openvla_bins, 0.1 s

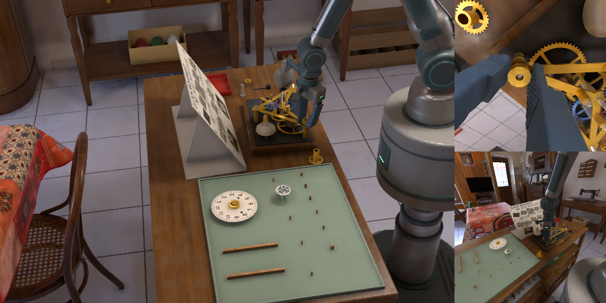R 241 -104 1988, -2 74 67, -65 -52 55, 25. Base. Camera 1242, -5 -79 -61

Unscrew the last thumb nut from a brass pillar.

128 128 128 128 125 126 0 128 128 128
